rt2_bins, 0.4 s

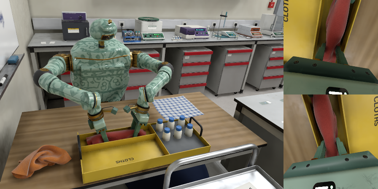R 644 -77 833, 0 26 -96, 100 -1 0, 34. L 646 66 833, 0 -26 -96, -100 -1 0, 34. Base. Camera 1449 -204 1462, -84 31 -44, 33 94 5

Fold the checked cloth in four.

0 127 128 128 128 128 128 176 128 128 128 128 128 128 177 128 128 128
